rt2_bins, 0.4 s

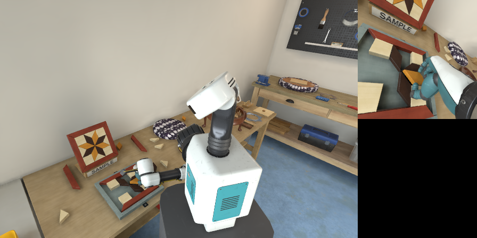R 234 -392 43, 1 -1 -100, 15 -99 1, 21, tips 16 22 107, 17 71 108, 6 45 62, -10 43 56, -22 42 51. Base. Camera 260 405 884, -25 -84 -48, -97 25 7

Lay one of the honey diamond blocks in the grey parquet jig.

0 129 129 117 128 128 128 240 128 125 129 128 131 130 128 128 128 128 128 128 128 128 128 128 128 128
